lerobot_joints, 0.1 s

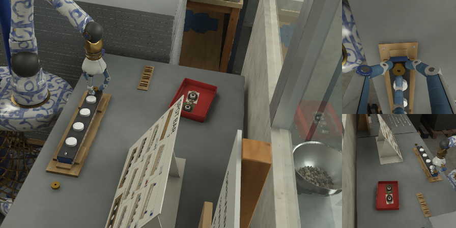R joints 71 -15 55 129 14 60 12, 346 -44 71, 1 0 -100, 80 -60 0, 33, tips 0 -24 147, 21 12 146, -21 12 147. Torso joints 408. Base. Camera 653 -1353 1110, 0 76 -65, 99 8 10
{"j1.pos": 71.2, "j2.pos": -14.7, "j3.pos": 54.7, "j4.pos": 128.5, "j5.pos": 13.8, "j6.pos": 60.5, "j7.pos": 12.5, "grip.pos": 23, "thumb_x.pos": 0.0, "thumb_y.pos": -24.1, "thumb_z.pos": 146.7, "index_x.pos": 21.1, "index_y.pos": 11.8, "index_z.pos": 146.1, "middle_x.pos": -21.4, "middle_y.pos": 12.4, "middle_z.pos": 146.9, "t1.pos": 407.6, "forward.pos": 0.0, "left.pos": 0.0, "turn_left.pos": 0.0}

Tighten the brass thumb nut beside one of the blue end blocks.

{"j1.pos": 63.5, "j2.pos": -12.3, "j3.pos": 48.9, "j4.pos": 128.5, "j5.pos": 10.6, "j6.pos": 59.8, "j7.pos": -11.9, "grip.pos": 23, "thumb_x.pos": 0.0, "thumb_y.pos": -23.7, "thumb_z.pos": 146.5, "index_x.pos": 21.0, "index_y.pos": 11.9, "index_z.pos": 146.1, "middle_x.pos": -21.0, "middle_y.pos": 12.0, "middle_z.pos": 146.5, "t1.pos": 407.6, "forward.pos": -0.1, "left.pos": -0.1, "turn_left.pos": 0.0}
